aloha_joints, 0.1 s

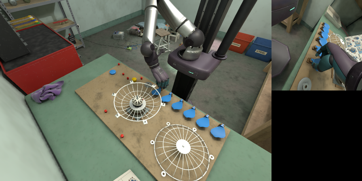R joints 85 59 76 129 -30 44 -79, 326 -5 64, 0 0 -100, 5 100 0, 16, tips 15 25 124, 15 68 125, 6 44 74, -10 40 67, -22 39 60. Torso joints 667. Base. Camera 795 263 626, -45 -48 -76, -70 71 -3
[1.480, 1.031, 1.322, 2.257, -0.517, 0.767, -1.370, 0.16, 0.015, 0.025, 0.124, 0.015, 0.068, 0.125, 0.006, 0.044, 0.074, -0.010, 0.040, 0.067, -0.022, 0.039, 0.060, 0.667, 0.000, 0.000, 0.000]

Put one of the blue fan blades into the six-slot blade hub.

[1.450, 1.052, 1.271, 2.254, -0.547, 0.734, -1.375, 0.16, 0.015, 0.026, 0.124, 0.015, 0.069, 0.125, 0.007, 0.044, 0.074, -0.010, 0.040, 0.066, -0.021, 0.039, 0.060, 0.667, 0.000, 0.000, 0.000]
